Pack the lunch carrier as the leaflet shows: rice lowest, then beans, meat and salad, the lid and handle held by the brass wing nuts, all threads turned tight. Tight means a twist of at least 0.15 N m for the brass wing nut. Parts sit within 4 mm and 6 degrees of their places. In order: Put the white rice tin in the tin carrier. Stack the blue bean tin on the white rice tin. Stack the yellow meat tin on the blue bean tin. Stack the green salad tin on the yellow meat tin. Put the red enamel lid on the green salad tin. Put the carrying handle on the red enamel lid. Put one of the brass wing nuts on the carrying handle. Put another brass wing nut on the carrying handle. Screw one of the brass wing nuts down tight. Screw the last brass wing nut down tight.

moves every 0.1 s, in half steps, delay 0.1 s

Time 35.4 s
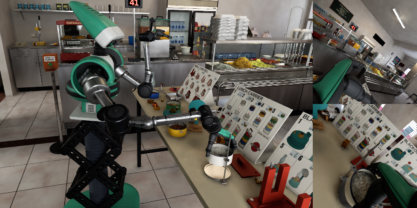C521 R570631467501600501586498551096t515487622i521607623m504607625r488604622l472602603e467587449 L519524660589517542539521410096t515512623i521394624m504394625r487393622l472396602e487607612

R498550500
R500534500
R500522500
R498518500
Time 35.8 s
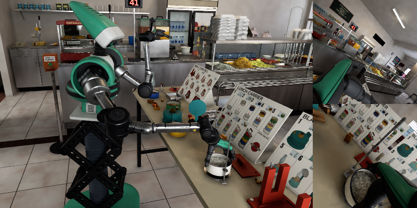C521 R570642467502600501586498551096t515487622i521607623m504607625r488604622l472602603e467590450 L519524660589517542539521410096t515512623i521394624m504394625r487393622l472396602e487607612

R498510500
hold
hold
Rt499508502i499496501m501491501
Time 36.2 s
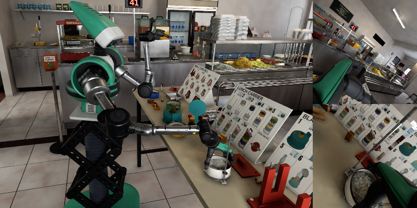C521 R570645467502600501586498551096t515486621i521607623m504607625r488604622l472602603e467591450 L519524660589517542539521410096t515512623i521394624m504394625r487393622l472396602e487607612

Rt500503501i500499501m500497501r500499500
Rt500499500i500501500m500501500r500501500
Rt500499499i500501499m500502499r500502500l500502499
Rt500499499i500501499m500502499r500502500l500503498
Rt500498498i500502498m500502498r500503499l500503498
Rt499496498i500506496m500507495r500507496l501504497
Rt502491496i500509495m500510493r500510494l500510493
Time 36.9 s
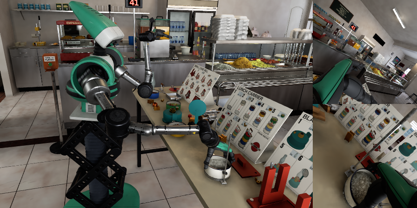C521 R570645467502600501586498551096t516484620i521609621m504610624r488607621l473603603e467591450 L519524660589517542539521410096t515512623i521394624m504394625r487393622l472396602e487607612

hold
Rt501495497r500508495
Rt498498498i500502499l499504497
R500500500r500503498l499504496
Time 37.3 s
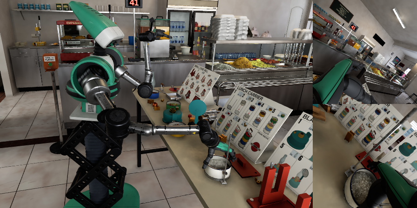C521 R570645467502600501586498551096t517476616i521618617m504619617r488617615l473611597e467591450 L519524660589517542539521410096t515512623i521394624m504394625r487393622l472396602e487607612

Rl499504496
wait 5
R500496500
R498482500
R498466500
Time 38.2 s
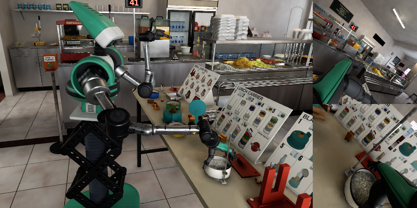C521 R570645467502600501586498551096t515475615i521619616m504620617r487620613l473613596e467591450 L519524660589517542539521410096t515512623i521394624m504394625r487393622l472396602e487607612

R500452498
R500442500l499503497
R500424500
R500408500t500498499i500502499m500502499r500501499
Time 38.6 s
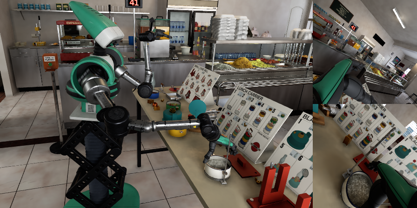C521 R570636467502600501586498551096t515475615i521619616m504620617r487620613l473613596e467588449 L519524660589517542539521410096t515512623i521394624m504394625r487393622l472396602e487607612

R498396500
R498390500r500501499
R498388500
R500390500
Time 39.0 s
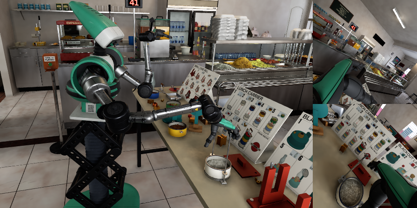C521 R570616467502600501586498551096t515473614i521621615m504621616r487621612l472614595e468583447 L519524660589517542539521410096t515512623i521394624m504394625r487393622l472396602e487607612

R500390502l499504497e523460506
R500392508
R495404540500498498500l499504497
R490426575497494493500
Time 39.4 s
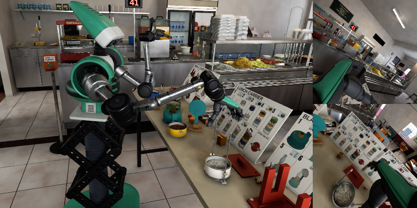C521 R570593467502600501586498551096t515473614i521621615m504622616r487622612l472616593e472575448 L519524660589517542539521410096t515512623i521394624m504394625r487393622l472396602e487607612

R487456604494486481500
R485480613494482467500l500501499
R484496609494480456500
R482500597495478452500
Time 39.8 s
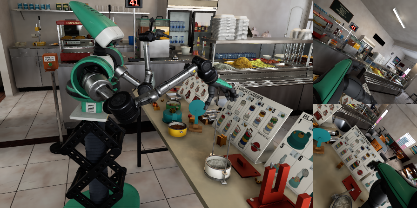C521 R569583486515599498581489558096t515473614i521621615m504622616r487622612l472617593e472575448 L519524660589517542539521410096t515512623i521394624m504394625r487393622l472396602e487607612

R483506593497476452500e459516479
R485508592497476454500
R485510603498474460500
R485512615498470468500
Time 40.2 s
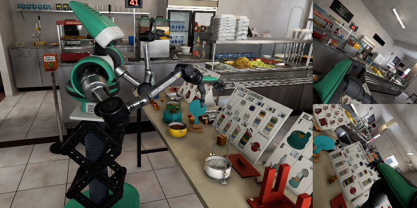C521 R566583506547588500563466570096t515473614i521621615m504622616r487622612l472617592e465579445 L519524660589517542539521410096t515512623i521394624m504394625r487393622l472396602e487607612

R489510620496466491500
R494508619493468516500
R499504610490472534500
R499504600488476543500
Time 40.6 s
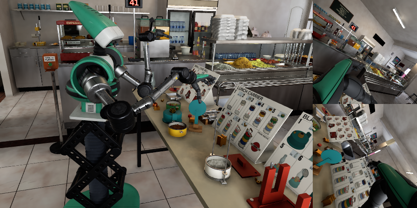C521 R564585530554584509543464583096t515473614i521621615m504622616r487622612l472617592e473584452 L519524660589517542539521410096t515512623i521394624m504394625r487393622l472396602e487607612

R498504594487478547500
R496504594487478547500
R497502602486478543500
R497502611487480539500
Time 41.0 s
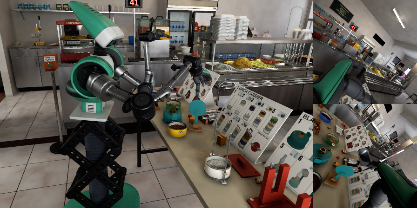C521 R562587550522597507536485592096t515473614i521621615m504622616r487622612l472617592e492580471 L519524660589517542539521410096t515512623i521394624m504394625r487393622l472396602e487607612

R494502609489484529500
R492502595493490516500e526470585
R493500571e515480556
R495500548500498500500e507492535
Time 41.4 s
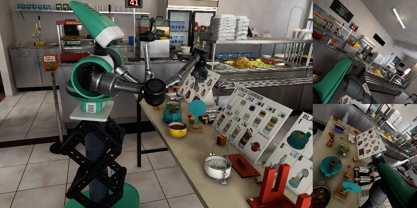C521 R560587571501600500526500597096t515473614i521621615m504622616r487622612l472617592e502572494 L519524660589517542539521410096t515512623i521394624m504394625r487393622l472396602e487607612

R499500525e503496518
hold
hold
hold
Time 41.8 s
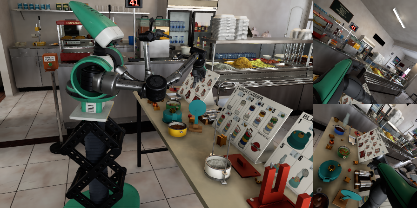C521 R560587578500600500525500597096t515473614i521621615m504622616r487622612l472617592e503570499 L519524660589517542539521410096t515512623i521394624m504394625r487393622l472396602e487607612

hold
B501502506
B501507516
R498500502 B501513529
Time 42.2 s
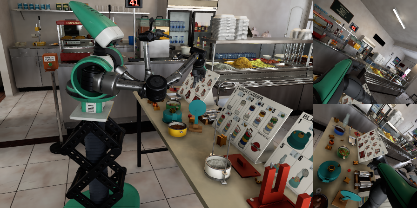C521 R560587579501600500524500597096t515473614i521621615m504622616r487622612l472617592e503570499 L518524661589517543540521411096t515512623i521394624m504394625r487393622l472396602e487607612

B501519540
B502524551
B502529560
B502532568
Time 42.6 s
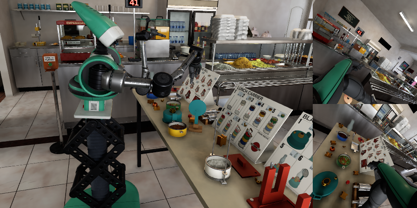C521 R557587605500600500512500599096t515473614i521621615m504622616r487622612l472617592e510571515 L506524681583517554550521416096t515512623i521394624m504394625r487393622l472396602e481607626

B502534574
B502536579
R498498500 B502538582
B502539583
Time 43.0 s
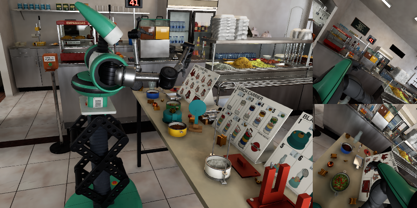C521 R545588647500600500491500600096t515473614i521621615m504622616r487622612l472617592e518571548 L479524710569517570567521429096t515512623i521394624m504394625r487393622l472396602e467607651

B502538582
B502537579
B502534574
B502531567
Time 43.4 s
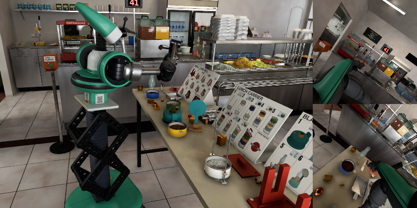C521 R522588689500600500468500595096t515473614i521621615m504622616r487622612l472617592e518571587 L443524736551517584582521446096t515512623i521394624m504394625r487393622l472396602e445607675

B502527559
B502523549
B501518538
B501512527
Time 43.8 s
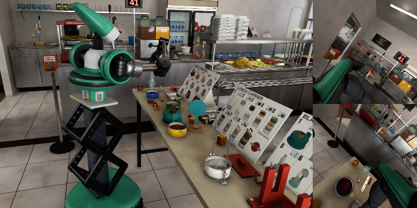C521 R500587715501600500453500588096t515473614i521621615m504622616r487622612l472617592e512570615 L415524748537517591589520460096t515512623i521394624m504394625r487393622l472396602e425607689

B501507515
hold
hold
hold
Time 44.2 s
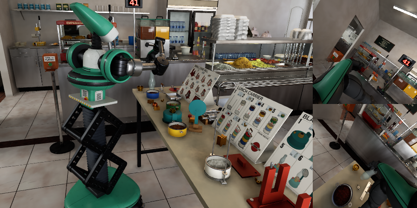C521 R494587720501600500450500587096t515473614i521621615m504622616r487622612l472617592e510570623 L408524750534517593591521463096t515512623i521394624m504394625r487393622l472396602e419607692

hold
hold
hold
hold
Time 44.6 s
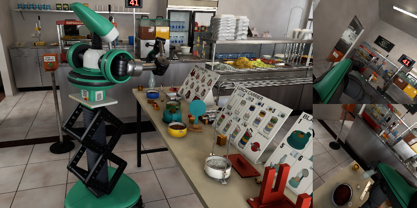C521 R495587720500600500450500587096t515473614i521621615m504622616r487622612l472617592e510571623 L408524750534517593591521463096t515512623i521394624m504394625r487393622l472396602e419607692

hold
R500518498
R500542498
R500570500
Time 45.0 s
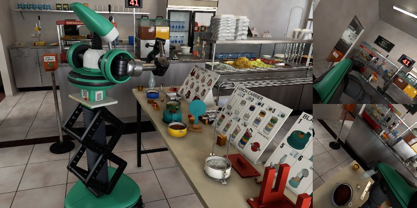C521 R495590719500600500450500587096t515473614i521621615m504622616r487622612l472617592e510571623 L408524750534517593591521463096t515512623i521394624m504394625r487393622l472396602e419607692

R500588500
R500610498
R500620498
R500614498
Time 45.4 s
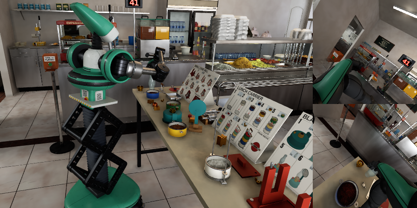C521 R494609719500600500450500587096t515473614i521621615m504622616r487622612l472617592e510581620 L408524750534517593591521463096t515512623i521394624m504394625r487393622l472396602e419607692

R500598498e493538487
R500574498500500500500e496526491
R500550498
R498528500
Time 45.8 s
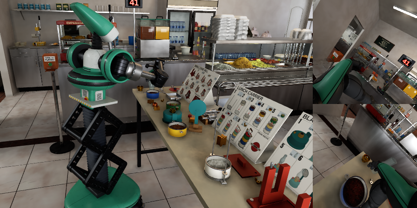C521 R494628719500600500450500587096t515473614i521621615m504622616r487622612l472617592e509589617 L408524750534517593591521463096t515512623i521394624m504394625r487393622l472396602e419607692

hold
hold
R500498498
hold
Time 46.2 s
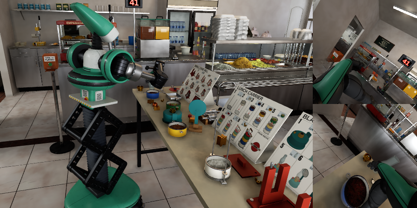C521 R494630719500600500450500587096t515473614i521621615m504622616r487622612l472617592e508591617 L408524750534517593591521463096t515512623i521394624m504394625r487393622l472396602e419607692

R502502500
R504516501
R509532502
R509544502500502500500
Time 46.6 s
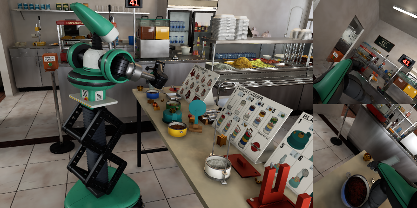C521 R495632719500600500450500587096t515473614i521621615m504622616r487622612l472617592e508591616 L408524750534517593591521463096t515512623i521394624m504394625r487393622l472396602e419607692

R509546502
R505546503
R502544502t500503502i500495503m500496502r500498502l500497503
R500540500t500505503i500493504m500494504r500496503l500495505
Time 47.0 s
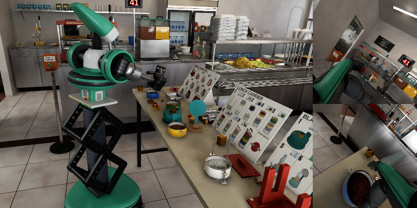C521 R496642720500600500451500587096t515473614i521621615m504622616r487622612l472617592e506595617 L408524750534517593591521463096t515512623i521394624m504394625r487393622l472396602e419607692

R500534498i500493504r500495503
R500520498i500495503m500495503r500495504l500495504
R500506500i500496503m500495503r500495503l500495503
Rt500501501i500496503m500495503r500496503l500496503
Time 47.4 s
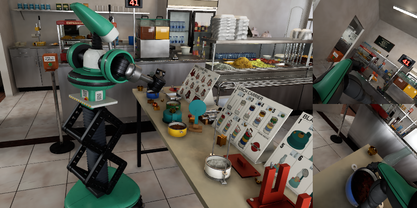C521 R496648720500600500451500587096t515478617i521613620m504615621r488616616l472611598e505597617 L408524750534517593591521463096t515512623i521394624m504394625r487393622l472396602e419607692

Rt500503502i500498501m500495503r500494503l500495503
Rt500504502i500500499m500495502r500495503l500495504
Rt500504502m500495502r500495503
Rt500505503i500501499m500499500r500495502
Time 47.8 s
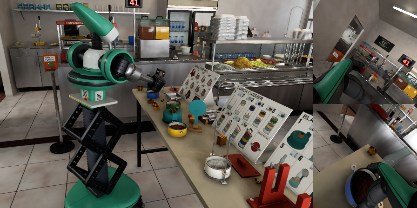C521 R496647720500600500451500587096t515482620i521611621m504609624r488610620l472605602e505597617 L408524750534517593591521463096t515512623i521394624m504394625r487393622l472396602e419607692

Rt500504503i500501500m500501500r500495501l500498501
Rt500504502i500502499r500495500l500498501
Rt500506502i500498501m500497501r500499500l500501500
Rt500513503i500495502m500494501
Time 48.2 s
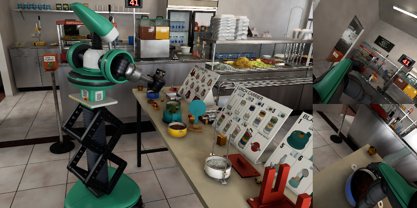C521 R496647720500600500451500587096t515483621i521613620m504610624r487606621l472602603e505597617 L408524750534517593591521463096t515512623i521394624m504394625r487393622l472396602e419607692

Rt500517503i500492502m500492501r500499501
Rt499515503i500494502r500497501
Rt499514503i500494502m501490502r501494502l500501500
Rm501489502
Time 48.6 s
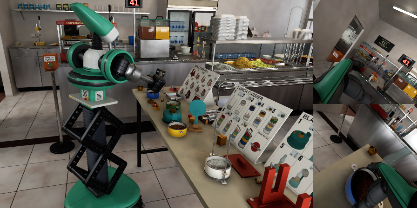C521 R496648720500600501451500587096t516489622i521609621m503609624r487607621l472602603e505597617 L408524749534517593591521463096t515512623i521394624m504394625r487393622l472396602e419607692

R498500502
Rt498514503m500491502r500496501
hold
hold
R500482500
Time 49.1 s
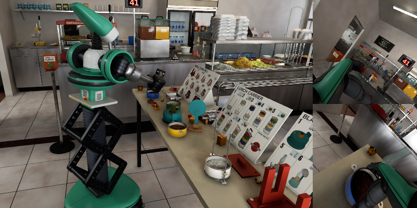C521 R496647720500600501451499587096t516487622i521608622m503609625r487606622l472603603e505597617 L408524749534517593591521463096t515512623i521394624m504394625r487393622l472396602e419607692

R502462498
R509436494
R518422486500502500500t497513503i499495502m501490502r501495501
R540418474500506500500e532466477
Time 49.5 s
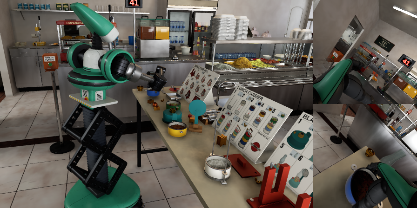C521 R498639719500600500451500587096t516488623i521609622m503609625r487606622l472603603e506595616 L408524750534517593591521463096t515512623i521394624m504394625r487393622l472396602e419607692

R561422460500510500500e538466464
R576428451500516500500e538470454
R580432448500520500500e533476451
R582436448500524500500e531476449
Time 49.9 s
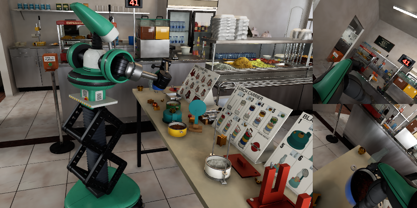C521 R510624711500600500459500591096t514486622i521608622m504608625r487605622l472603603e513589609 L408524750534517593591521463096t515512623i521394624m504394625r487393622l472396602e419607692

R581440446500526500500e529476450
R581442446500528500500e525476450
R583442445500530500500e522476453
R585444445500532500500e518474456
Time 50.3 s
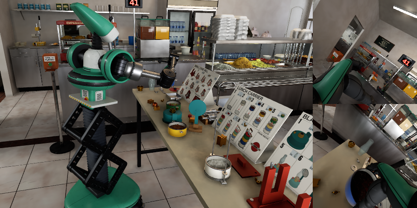C521 R528612700500600501477499597096t514486622i521608622m504608625r487605622l472603603e519584599 L408524750534517593591521463096t515512623i521394624m504394625r487393622l472396602e419607692

R585446445500532500500e514474459
R583446445500532500500e513474461
R583446443500532500500e512474465
R585448443500532500500e510472469
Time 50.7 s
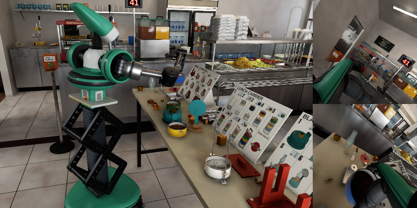C521 R543603691500600501497499600096t514486622i521608622m504608625r487605622l472603603e523579590 L408524750534517593591521463096t515512623i521394624m504394625r487393622l472396602e419607692

R585444445500532500500t500515503i499497501m501492501
R585446445500532500500
R583446445500530498500
R583446443500528498500
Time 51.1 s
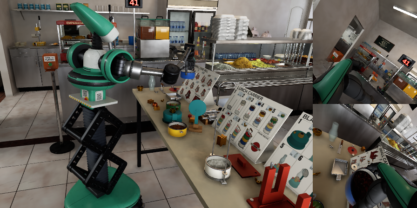C521 R563591678500600501522499597096t516488622i521609622m504609625r487606622l472603603e524574584 L408524750534517593591521463096t515512623i521394624m504394625r487393622l472396602e419607692

R585446443500526498500t497512502i500494502m501490501r501494502
R585444445500524500500
R582446448500520500500
R576446449500514498500
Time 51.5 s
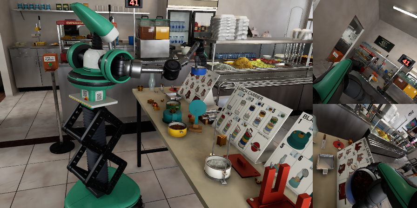C521 R579582668500600501538499593096t516488623i521610622m504610625r487607622l472603603e525568584 L408524750534517593591521463096t515512623i521394624m504394625r487393622l472396602e419607692

R569450454500510498500t496511502m501489501
R552460465500506498500
R536470477
R518482488
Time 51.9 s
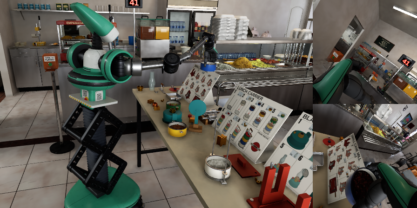C521 R594572658500600501545499589096t515488623i521609622m504609625r488606622l472603603e525559589 L408524750534517593591521463096t515512623i521394624m504394625r487393622l472396602e419607692

hold
hold
hold
R500498498
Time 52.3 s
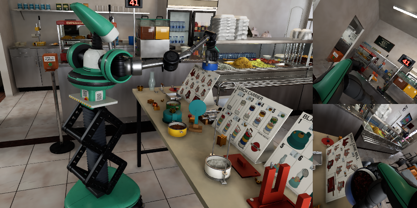C521 R596571657501600501545499589096t515487622i521609622m504609625r488606622l472603603e524556591 L408524750534517593591521463096t515512623i521394624m504394625r487393622l472396602e419607692

B499499499
B496496495
B492490489
Rt496511502 B487485483
